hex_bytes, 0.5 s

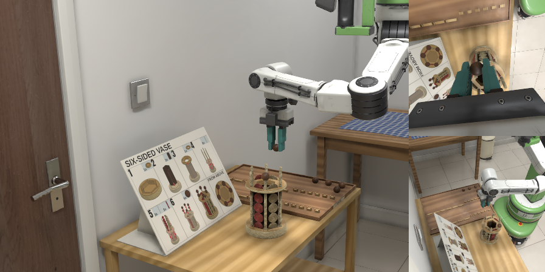R 208 528 1662, 0 100 0, 84 0 -54, 23. Base. Camera 774, -1 28 96, 100 3 0

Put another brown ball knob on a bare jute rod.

2C47378017FC7F85C8C79800800800
